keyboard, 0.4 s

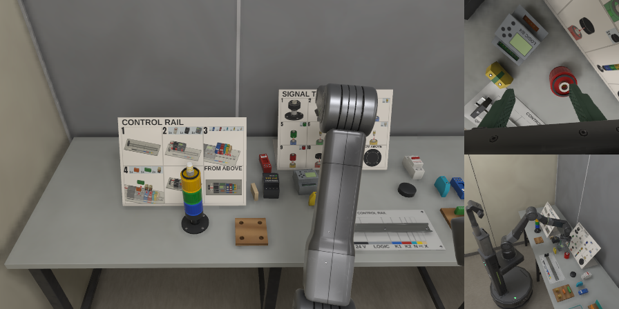R 349 771 914, -1 100 -1, 58 1 81, 74. Base. Camera 918, 0 64 77, 100 0 0

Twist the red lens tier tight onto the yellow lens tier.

> d49 f37 w17 q3
